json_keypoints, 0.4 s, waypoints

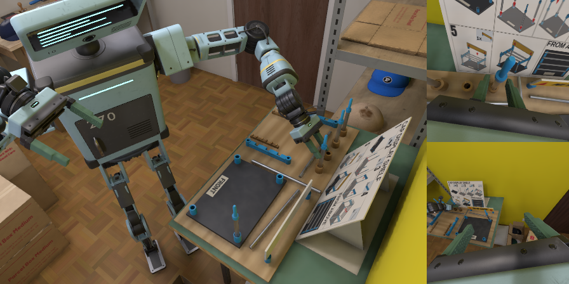R 447 -100 510, 61 56 -57, 70 -71 5, 110. L 484 574 110, 68 20 -71, 29 -96 0, 35. Base. Camera 1010 -37 937, -66 27 -70, 47 88 -10
{"right": {"points": [374.0, -167.3, 577.5, 401.4, -54.2, 506.2, 492.5, -146.7, 513.0]}, "left": {"points": [403.2, 549.7, 194.7, 492.3, 548.0, 109.8, 476.5, 600.3, 109.8]}, "base": [0.0, 0.0, 0.000]}

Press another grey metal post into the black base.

{"right": {"points": [373.9, -167.4, 577.6, 401.3, -54.3, 506.3, 492.4, -146.8, 513.1]}, "left": {"points": [416.6, 553.4, 181.5, 505.8, 552.1, 96.6, 489.8, 604.4, 96.7]}}
